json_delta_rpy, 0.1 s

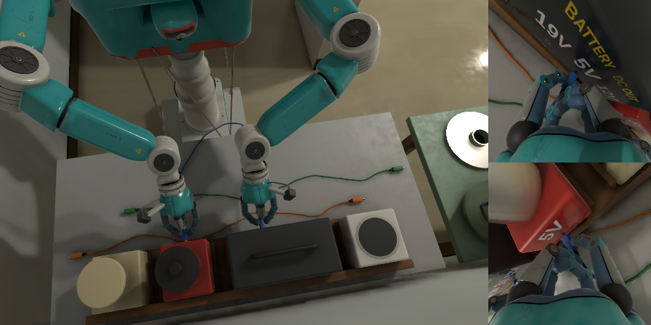R 630 -46 65, 67 2 -75, -75 0 -67, 0, tips 0 15 99, 11 0 124, 0 -15 77, -10 0 123. L 632 143 65, 66 2 -75, 75 4 66, 0, tips 0 -15 98, 12 0 124, 0 15 77, -10 0 123. Base. Camera 744 79 840, -33 6 -94, 16 99 1

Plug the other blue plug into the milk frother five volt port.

{}
